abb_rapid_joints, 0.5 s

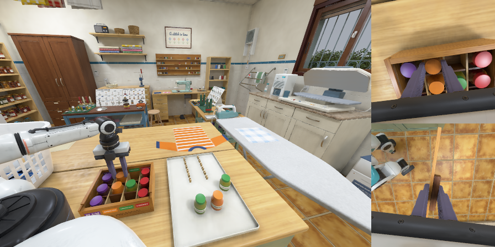R joints 147 64 -119 118 121 -101 4, 339 -300 296, 0 0 -100, 73 -69 0, 19. L joints 86 118 -94 108 90 -83 47, 215 595 77, 0 0 -100, 84 -55 0, 38. Torso joints 392. Base. Head 46 25. Camera 134 66 544, 63 65 -42, 72 -70 0
T_ROB_R: MoveAbsJ [147.3,64.4,-118.6,117.8,121.2,-101.2,3.7], vmax, fine, tool0;
T_ROB_R: g_MoveTo 19.2;
T_ROB_L: MoveAbsJ [86.3,117.6,-93.7,107.7,89.7,-82.7,47.0], vmax, fine, tool0;
T_ROB_L: g_MoveTo 38.4;
Set_torso [391.7];
Set_base [0.0,0.0,0.0];
Set_head [45.7,24.6];

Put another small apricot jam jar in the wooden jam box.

T_ROB_R: MoveAbsJ [147.4,64.3,-118.6,117.7,121.3,-101.3,3.7], vmax, fine, tool0;
T_ROB_R: g_MoveTo 0.0;
T_ROB_L: MoveAbsJ [86.2,117.9,-91.4,108.1,90.4,-84.7,47.0], vmax, fine, tool0;
T_ROB_L: g_MoveTo 53.4;
Set_head [45.6,24.7];
